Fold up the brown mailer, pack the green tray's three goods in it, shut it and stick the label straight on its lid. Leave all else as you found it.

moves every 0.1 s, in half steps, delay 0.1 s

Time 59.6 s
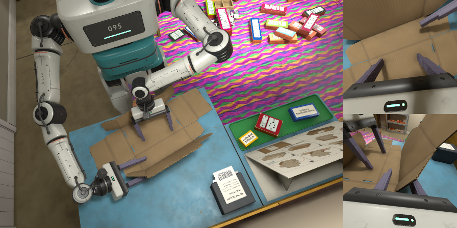C563 R459719303575548545551502414056e378665338 L465726339510595470405500467120e527637377

R499502498
R499502498500500500494
R501504497
R501504497501500502494
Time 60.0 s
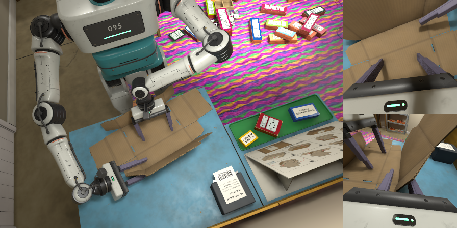C563 R459719303575548545551501414044e377665337 L465726339510595470405500467120e527637377

hold
R501502497500500500494
hold
R501502497502500499494
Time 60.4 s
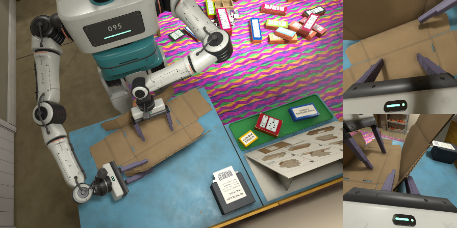C563 R459719303575549545551502414032e377665337 L465726339510595470405500467120e527637377

hold
R502504499500500500494
hold
R500504500500500500494
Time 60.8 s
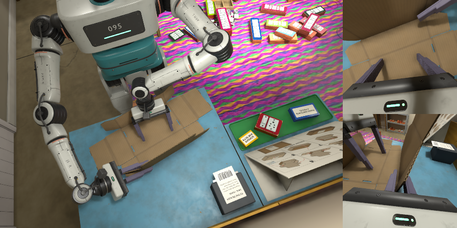C563 R459719303575548545551501414021e378665337 L465726339510595470405500467120e527637377

hold
R500506500501500502495
hold
R501504497500498500497
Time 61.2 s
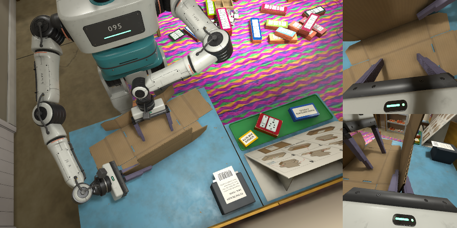C563 R459719303575549545550502414010e377665338 L465726339510595470405500467120e526637377

hold
R501502497500500500497
hold
hold
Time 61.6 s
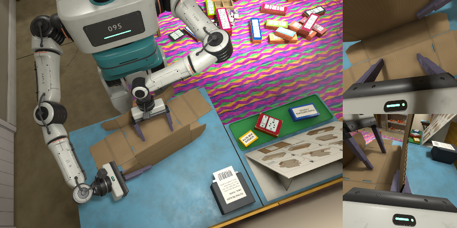C563 R459719303575548545551501414002e378665337 L465726339510595470405500467120e527637377

hold
R496504498501502502500 L498520497
R491502496501504502504 L496518493500508500500
R481502493501508502500 L490516492500512500500
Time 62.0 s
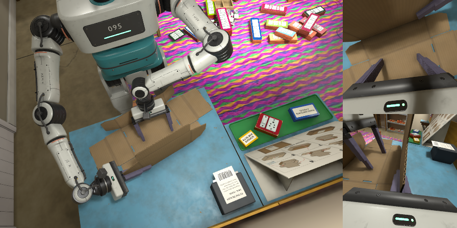C563 R459719303575548544550502413002e375665337 L465726339510595470405500468120e526637377

R474500493501510502500 L486516490500514500500
R467498493503512501500 L484516489501516502500
R461496492504514502500 L482516487500516500500
R460494493504514502500 L481516486500516500500
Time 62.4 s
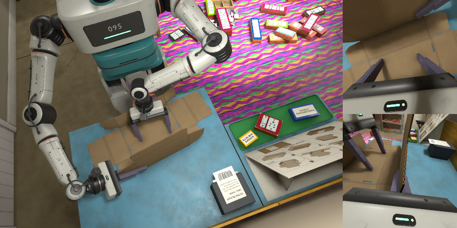C563 R453718302579548538542503409002e362666339 L462726337507595470403500477121e525636377

R461494494504514502500e440490510 L482516487500516500500
R463494495506514501500 L484518489500516500500
R469492496507512503500 L487518491500512500500
R478490500507508503500 L491520494503508501500
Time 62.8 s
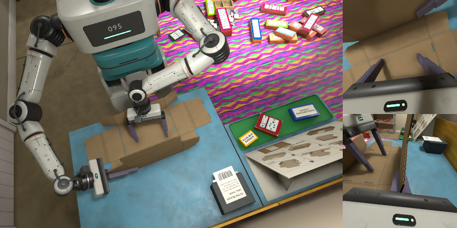C563 R445716301582548531532507405002e350664341 L458726335504595469401500489121e523636376

R486488500509504504500 L495522496503506501500
R490478504520502506500 L498522497
R492466510533500510500
R495464518538498511500 L502522499500500500500
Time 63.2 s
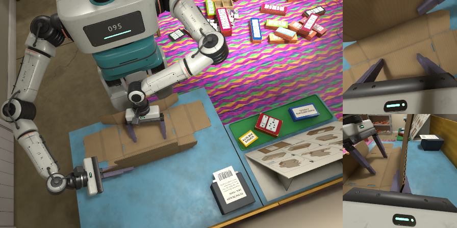C563 R442712302581548533528518406002e350662341 L457726334502595469400500492121e523636375

R494468520538498511500
R493474523541498512500
R495478525544498512500
R493484526544498512500
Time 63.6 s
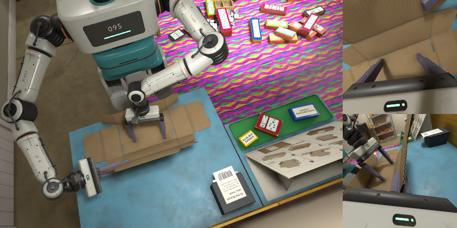C563 R441706305578543546525546415002e355660338 L457726334502595469400500493121e523636375

R494490528541498512500
R493496526541498512500
R495500525544498512500
R495504525544498512500
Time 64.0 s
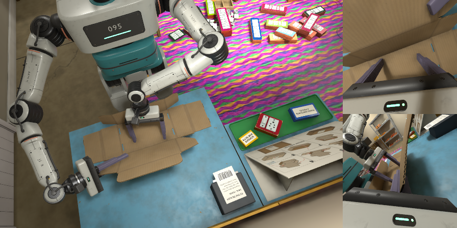C563 R439704310574534557520571432002e361661337 L457726334502595469400500493121e523636375

R495506525541498512500
R496510524538498511500
R497510521534496509500
R497508514520496506500
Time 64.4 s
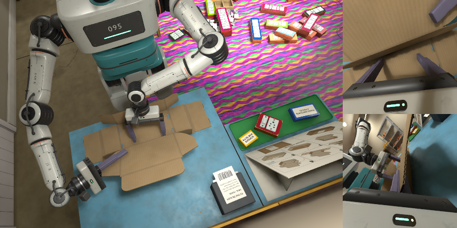C563 R438705315572521566512590458002e370665338 L456726334502595469400500493121e523636375

R499506510508498502500
R500504507
hold
R501504502500498500507
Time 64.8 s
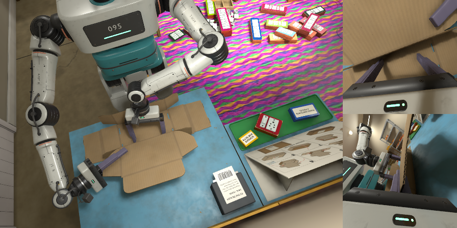C563 R438705315572520567512591460002e370666338 L456726334502595469400500493121e523636375

R500500504483498496500
R500498504466498491500
R500496507456498488500e416474506
R500496507453498485500
